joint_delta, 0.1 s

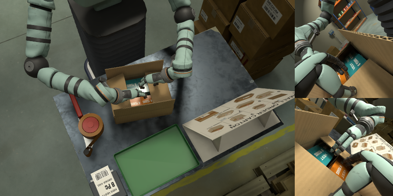R joints 44 42 -41 90 -112 71 124, 479 -99 933, -6 17 -98, 28 95 14, 81, tips 16 -22 98, 18 88 105, 3 89 106. L joints 48 13 -28 72 112 -106 -31, 454 -11 930, -10 -16 -98, 28 94 -18, 40, tips 12 -11 104, 18 -63 106, 3 -63 105. Torso joints 316. Base. Camera 912 -281 2092, -32 19 -93, 46 89 2

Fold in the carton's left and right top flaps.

R476488516490516472478500t497502500i500502500m500501500 L484492524476528506450497t504496501i500500500m500500500 B500500500
